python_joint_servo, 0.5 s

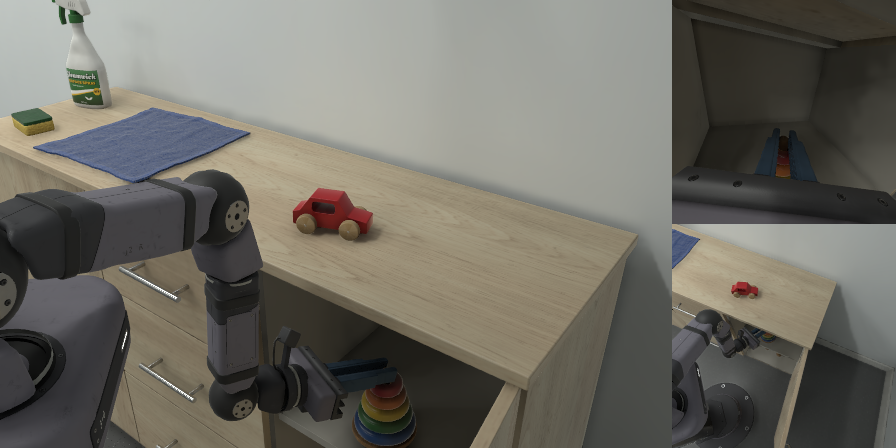R joints -49 94 92 -155 81 3, 496 326 577, 88 39 -26, 40 -92 -1, 16. Torso joints 695. Camera 331 -489 1306, 9 87 -48, 99 -11 -1
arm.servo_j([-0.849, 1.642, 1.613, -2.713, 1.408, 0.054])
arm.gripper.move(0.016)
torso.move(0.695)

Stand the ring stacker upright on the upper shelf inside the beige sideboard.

arm.servo_j([-0.849, 1.663, 1.586, -2.714, 1.404, 0.052])
arm.gripper.move(0.000)
